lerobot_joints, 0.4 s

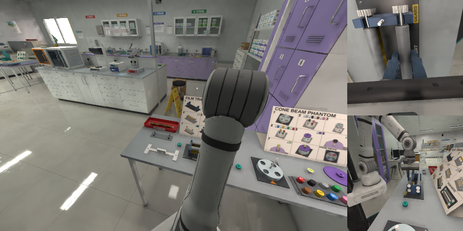R joints 56 11 126 0 43 -100, 281 -328 78, 1 0 -100, -68 73 0, 19. Torso joints 437. Base. Camera 0 105 638, 72 -42 -55, -51 -86 0
{"j1.pos": 56.2, "j2.pos": 10.8, "j3.pos": 125.6, "j4.pos": 0.5, "j5.pos": 43.4, "j6.pos": -99.7, "grip.pos": 17, "t1.pos": 437.2, "forward.pos": 0.0, "left.pos": 0.0, "turn_left.pos": 0.0}

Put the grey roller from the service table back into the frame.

{"j1.pos": 56.2, "j2.pos": 11.8, "j3.pos": 126.1, "j4.pos": 0.6, "j5.pos": 41.9, "j6.pos": -99.8, "grip.pos": 9, "t1.pos": 437.2, "forward.pos": 0.0, "left.pos": 0.0, "turn_left.pos": 0.0}
